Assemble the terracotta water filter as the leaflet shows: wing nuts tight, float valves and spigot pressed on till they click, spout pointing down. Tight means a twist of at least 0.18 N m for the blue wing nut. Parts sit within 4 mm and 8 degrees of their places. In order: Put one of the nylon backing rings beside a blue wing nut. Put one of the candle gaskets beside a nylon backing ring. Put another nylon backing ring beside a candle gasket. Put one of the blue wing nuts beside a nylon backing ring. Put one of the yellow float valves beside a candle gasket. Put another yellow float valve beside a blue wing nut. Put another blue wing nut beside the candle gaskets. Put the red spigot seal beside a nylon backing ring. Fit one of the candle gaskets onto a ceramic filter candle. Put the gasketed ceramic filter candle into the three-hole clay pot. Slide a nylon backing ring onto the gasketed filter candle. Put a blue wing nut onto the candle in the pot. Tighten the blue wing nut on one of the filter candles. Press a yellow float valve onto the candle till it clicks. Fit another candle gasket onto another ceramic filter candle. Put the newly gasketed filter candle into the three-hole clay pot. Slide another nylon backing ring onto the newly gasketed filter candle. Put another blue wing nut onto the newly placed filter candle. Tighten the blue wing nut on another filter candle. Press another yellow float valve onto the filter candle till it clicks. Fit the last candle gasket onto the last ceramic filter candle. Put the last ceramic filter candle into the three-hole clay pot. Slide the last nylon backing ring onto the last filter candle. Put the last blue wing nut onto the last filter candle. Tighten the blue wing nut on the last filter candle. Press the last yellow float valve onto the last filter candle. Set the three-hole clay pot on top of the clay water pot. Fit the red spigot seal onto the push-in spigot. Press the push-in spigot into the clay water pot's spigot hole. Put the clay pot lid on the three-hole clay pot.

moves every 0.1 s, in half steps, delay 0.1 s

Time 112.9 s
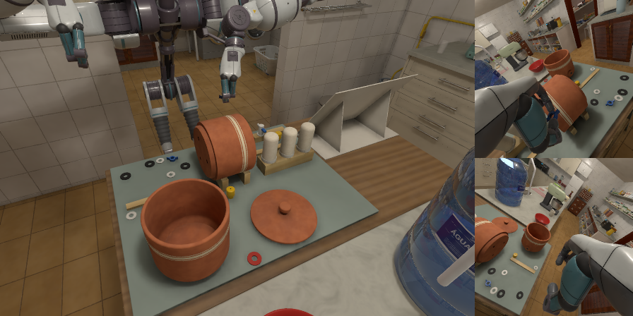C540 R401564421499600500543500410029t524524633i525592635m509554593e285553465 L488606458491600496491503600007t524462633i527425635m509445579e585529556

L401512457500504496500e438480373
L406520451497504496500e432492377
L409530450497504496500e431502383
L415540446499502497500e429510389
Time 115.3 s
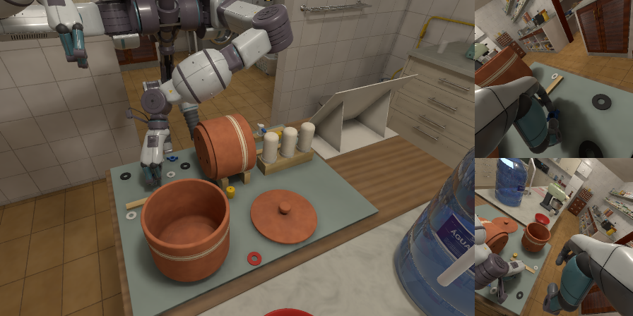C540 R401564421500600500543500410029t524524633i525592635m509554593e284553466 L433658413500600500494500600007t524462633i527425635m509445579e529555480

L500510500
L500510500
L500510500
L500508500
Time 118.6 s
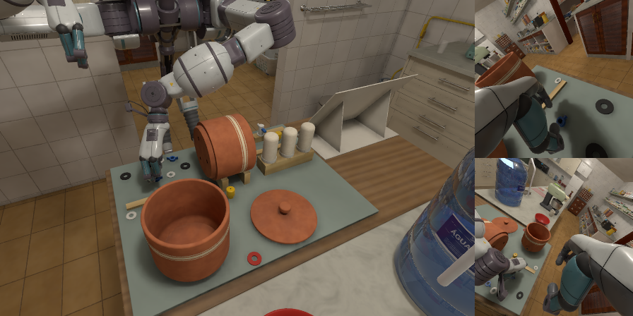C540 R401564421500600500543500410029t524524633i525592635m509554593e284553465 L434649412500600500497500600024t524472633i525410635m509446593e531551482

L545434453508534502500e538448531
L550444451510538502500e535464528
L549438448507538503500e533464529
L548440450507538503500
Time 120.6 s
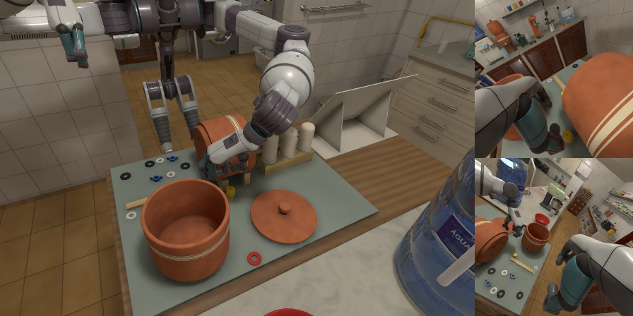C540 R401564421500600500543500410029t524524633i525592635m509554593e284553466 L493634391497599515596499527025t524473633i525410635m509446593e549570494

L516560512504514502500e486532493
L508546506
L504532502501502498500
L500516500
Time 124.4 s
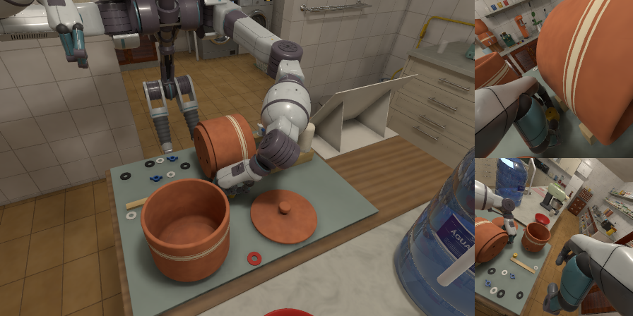C540 R401564421500600500543500410029t524524633i525592635m509554593e284553466 L497658394497599517598500518009t525464633i527423636m509446583e544584492

L500478500m500499497
L500458500
L499440497500498500500
L493420481497488501500m500499499e512456499
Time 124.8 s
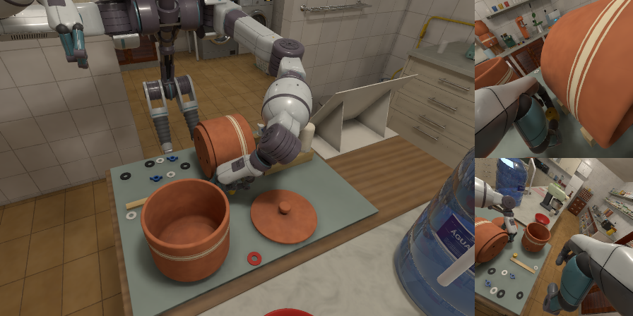C540 R401564421500600500543500410029t524524633i525592635m509554593e284553466 L497652394497599517598500518010t525464633i527423636m509445580e545582493

L484410468496476503500e512450499
L470402470496468503500e519448507
L456406481496464500500e527450517
L439414493496464500500e530446521
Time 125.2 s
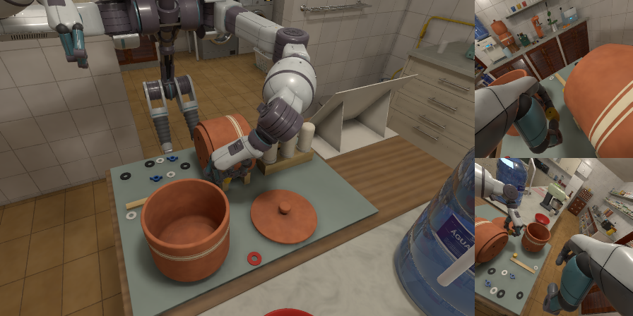C540 R401564421500600500543500410029t524524633i525592635m509554593e284553466 L493633388494599514594501535010t525464633i527423636m509445579e548573493

L425424500496462500500
L413444501498462499500
L405460495498460499500e495444496
L400484497500460500500e485446489
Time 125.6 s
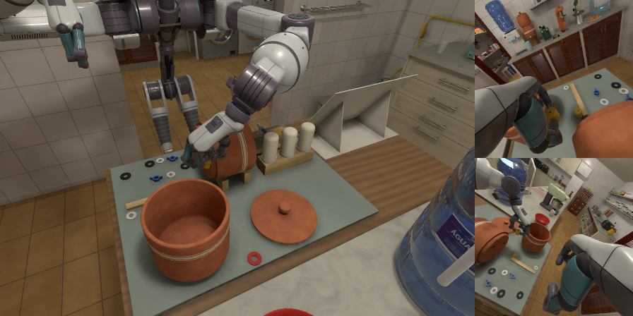C540 R401564421500600500543500410029t524524633i525592635m509554593e284553466 L477619387492599511581500558010t525464633i527423636m509445579e552561496

L402500502500460500500e483446490
L405518513500460500500e479448488
L409526519499458502500e477444489
L411538524499458502500e466440484
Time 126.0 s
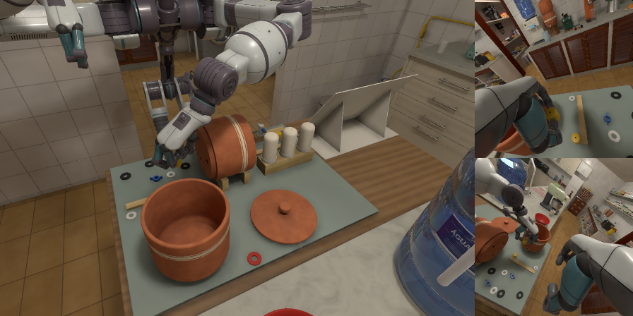C540 R401564421500600500543500410029t524524633i525592635m509554593e284553466 L457619388490599509561499579010t525464633i527423636m509445579e548550493

L412544527499460502500e458444480
L412550531499460502500e459482474
L413554534499460502500e462506473
L416558533499460502500e454518467
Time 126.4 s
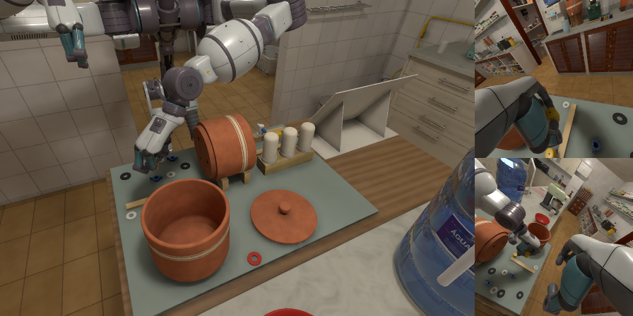C540 R401564421500600500543500410029t524524633i525592635m509554593e285553465 L439628394486599506536499593010t525464633i527423636m509445579e540541489

L416554533497460501500e446524463
L414560537497460501500
L415560535497462501500
L434562526500468500500e443552466
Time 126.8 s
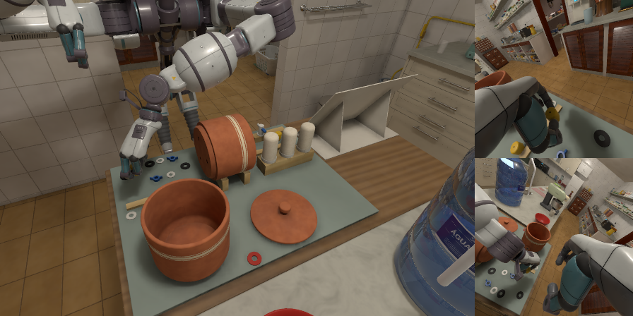C540 R401564421499600500543500410029t524524633i525592635m509554593e285553465 L422639401483599501509500600010t525464633i527423636m509445579e530547482

L456566519500478500500e453550473
L478560509e472540484
L491548505500496500500e486534493
L500524500e495516497
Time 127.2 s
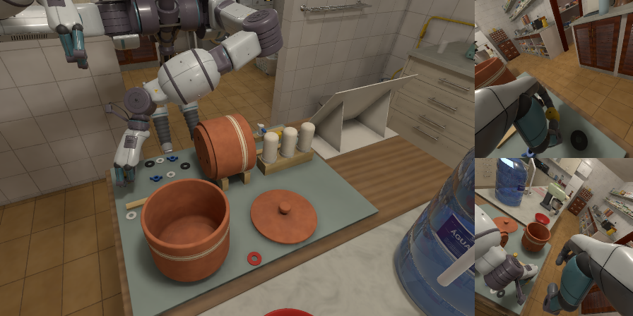C540 R401564421500600500543500410029t524524633i525592635m509554593e285553465 L413652404483599500496500600010t525464633i527423636m509445579e521557476

hold
hold
L500498500498500499500
hold
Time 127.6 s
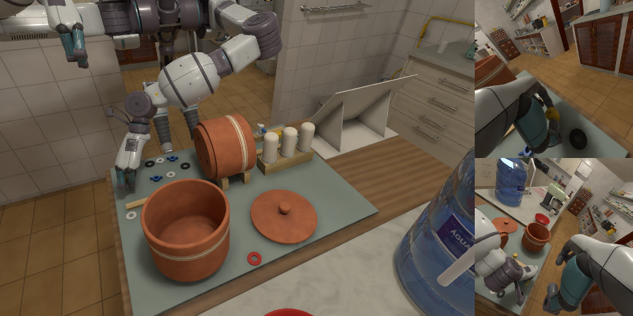C540 R401564421500600500543500410029t524524633i525592635m509554593e284553465 L413654404483599499495500600010t525464633i527423636m509445579e521559476

hold
hold
L500504500
L500508500
L500512500
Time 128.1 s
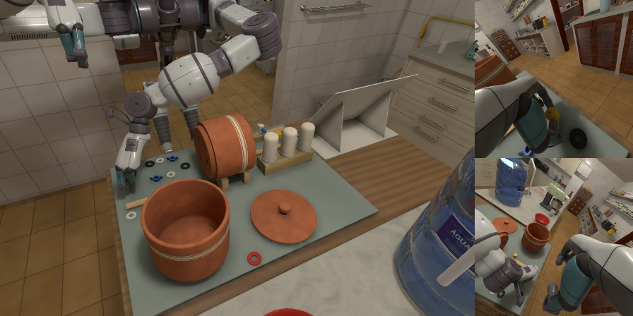C540 R401564421500600500543500410029t524524633i525592635m509554593e284553465 L414654404483599499495500600010t525464633i527423636m509445579e521559476

L501512498
L500510500
L500506500
L500504500
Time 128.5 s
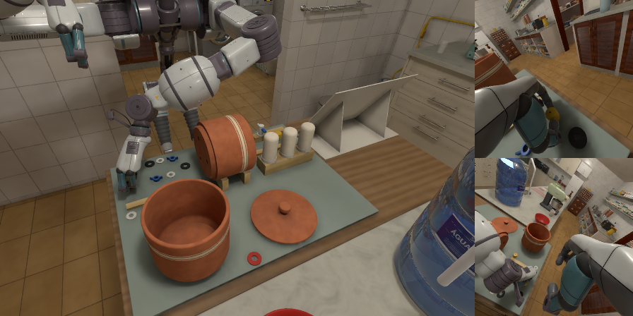C540 R401564421500600500543500410029t524524633i525592635m509554593e284553465 L414657404483599499495500600010t525464633i527423636m509445579e520561476

L500506500
L500506500
L500500500
hold
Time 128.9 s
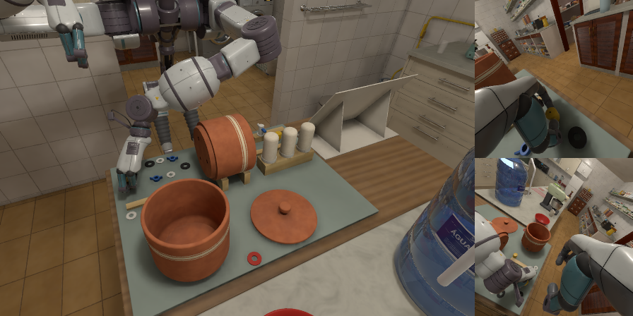C540 R401564421500600500543500410029t524524633i525592635m509554593e284553465 L414657404483599499495501600010t525464633i527422636m509445579e520562476

hold
hold
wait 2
Lt503486494i502515492
Lt501494498i500506497
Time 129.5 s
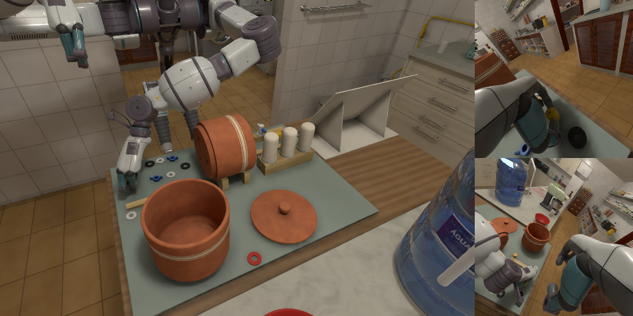C540 R401564421500600500543500410029t524524633i525592635m509554593e284553465 L414657404483599499495500600010t525464633i527423636m509445579e520562476

Lt500501500i500500501
Li500499500
hold
Lt499501500i500499500
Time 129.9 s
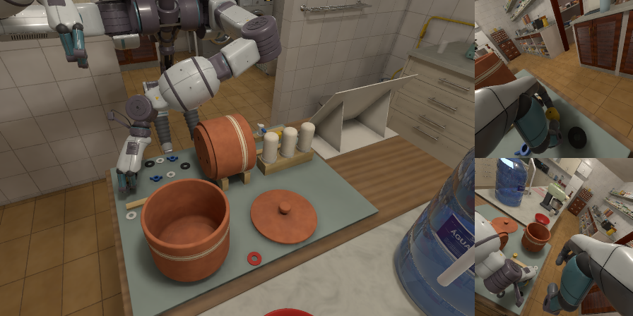C540 R401564421500600500543500410029t524524633i525592635m509554593e284553465 L413657404483599499495500600012t525465633i527421636m509445579e520562476

Lt500503500i500498500
Lt499507500i499493499m500501503
Lt500507501i499492499m500501507
Lt500503500i499495499m500502509
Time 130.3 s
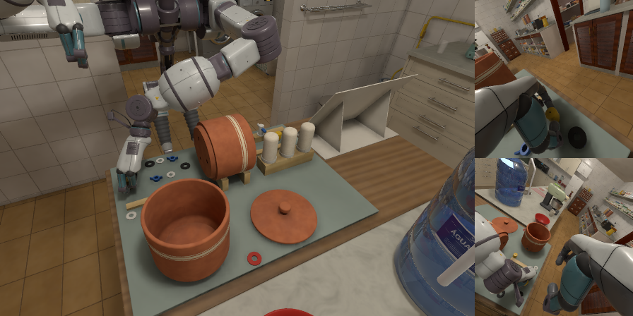C540 R401564421500600500543500410029t524524633i525592635m509554593e284553465 L414657404483599499495500600016t525468633i527418636m509445579e520562476

Lt500499500i499499500m500501509
Lt500497499m500500507
Lt500498500
hold
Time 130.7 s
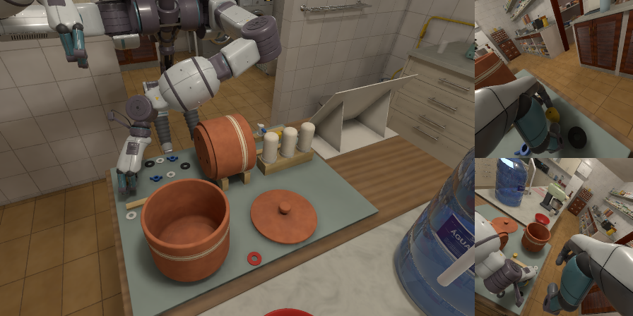C540 R401564421500600500543500410029t524524633i525592635m509554593e284553465 L414657404483599499495500600020t524471633i526414635m509447590e520562476

L500498500m500499501
L500486500
L500466500
L500448500
